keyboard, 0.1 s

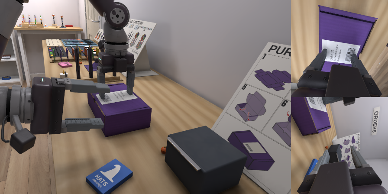R -84 188 365, 88 18 44, 16 -98 8, 70. L -77 240 570, 0 100 1, -90 0 -44, 80. Base. Camera 318, 3 40 91, 100 -6 0

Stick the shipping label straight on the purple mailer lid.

L> d1 r10 x1
